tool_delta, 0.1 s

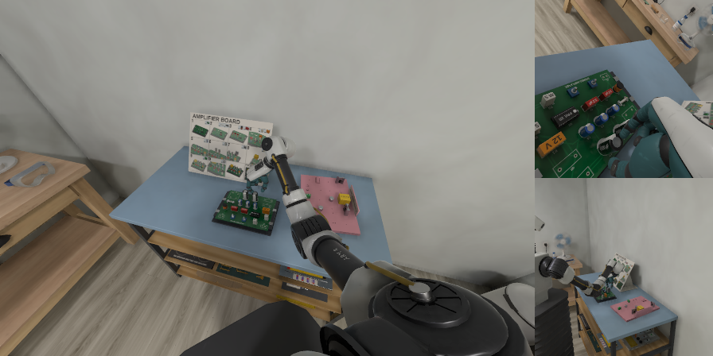R -35 555 515, 1 100 1, -99 1 -12, 17, tips 15 25 125, 15 69 126, 6 44 73, -10 40 64, -22 40 58. Base. Head -26 41. Camera 636, 1 68 73, 100 -1 0

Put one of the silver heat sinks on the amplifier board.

R491446490500500525501t500500500i500500500m500500501r500500502l501500502 B500500500 E501500
